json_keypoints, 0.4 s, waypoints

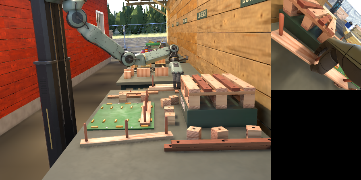R 669 254 94, 0 0 -100, 29 -96 0, 44, tips 20 27 148, 27 90 150, 5 90 149, -16 88 145. Base. Camera 864 -1427 459, -28 93 -22, 96 28 -5
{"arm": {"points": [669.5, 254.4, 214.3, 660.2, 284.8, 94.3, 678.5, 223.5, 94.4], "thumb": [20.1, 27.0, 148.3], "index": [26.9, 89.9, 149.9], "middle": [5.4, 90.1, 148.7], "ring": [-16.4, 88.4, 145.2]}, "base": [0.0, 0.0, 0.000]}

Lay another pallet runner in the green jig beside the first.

{"arm": {"points": [668.3, 254.5, 215.1, 661.4, 278.0, 95.0, 675.5, 230.6, 95.1], "thumb": [22.7, 59.5, 138.0], "index": [26.5, 65.6, 143.9], "middle": [5.6, 85.8, 147.9], "ring": [-16.0, 82.8, 144.0]}, "base": [-92.1, -0.9, 0.022]}
